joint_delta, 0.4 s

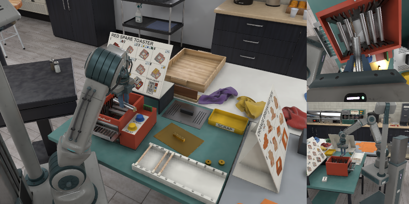R joints 0 24 62 109 -25 62 -49, 346 335 209, 0 -1 -100, 85 52 0, 23. Torso joints 440. Base. Camera 136 -634 913, 28 77 -58, 94 -35 0

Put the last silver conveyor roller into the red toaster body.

R390558490454449514498492 B500500500
